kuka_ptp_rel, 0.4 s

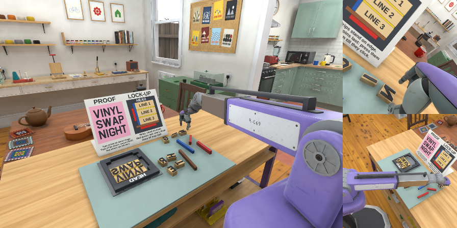R joints 12 80 202 17 -46 -28, 815 -109 65, 0 0 -100, 99 14 0, 28, tips 15 15 122, 15 80 123, 6 36 87, -8 32 78, -18 32 70. Torso joints 708. Base. Camera -33 394 550, 83 -41 -38, -43 -90 1

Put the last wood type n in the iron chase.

PTP_REL {A1 -0.77, A2 -2.16, A3 1.4, A4 0.05, A5 2.29, A6 0.15}
GRIP(11.3)
SET_thumb({thumb_x 0.0, thumb_y 9.5, thumb_z 0.1})
SET_index({index_x 0.1, index_y -10.9, index_z 0.1})
